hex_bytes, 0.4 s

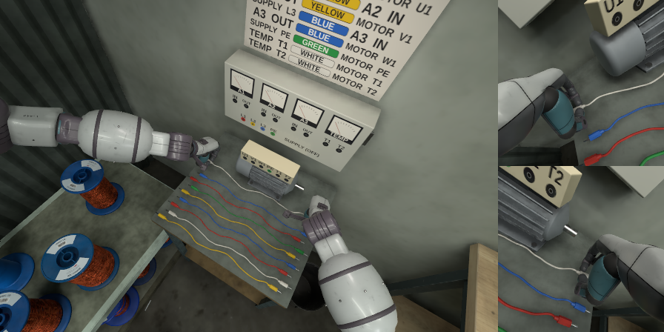R 291 851 314, 0 100 0, 52 -1 86, 0, tips 24 44 132, 28 70 134, 9 56 79. L -97 851 542, 0 100 0, -52 0 -86, 0, tips 24 -45 133, 27 -71 135, 9 -55 79. Base. Camera 879, 7 85 53, 100 -8 0

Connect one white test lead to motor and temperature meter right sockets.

8287A375E8247CB744FF080080080080080080080080080087E84479D8368308AFFFE800800800800800800800800800800800800
